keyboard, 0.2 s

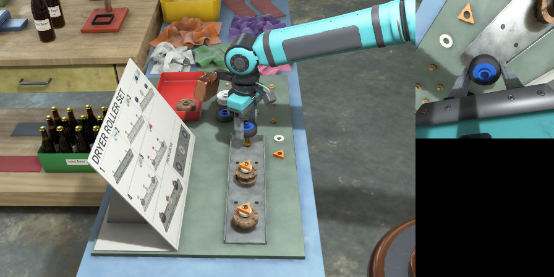R 51 804 1100, 0 100 0, -56 0 -83, 57. Camera 882, -4 60 80, 100 7 0

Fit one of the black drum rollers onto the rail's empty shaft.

> f16 x10
